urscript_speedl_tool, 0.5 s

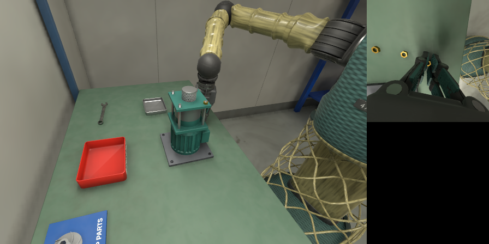R 102 456 625, 0 100 0, 100 0 -8, 8. Camera 1234, 3 61 79, 100 -5 0

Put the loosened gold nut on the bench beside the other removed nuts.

speedl(in_tool([-0.001, -0.001, 0.000, 0.00, 0.00, 0.00]), a=5)
rq_move(202)
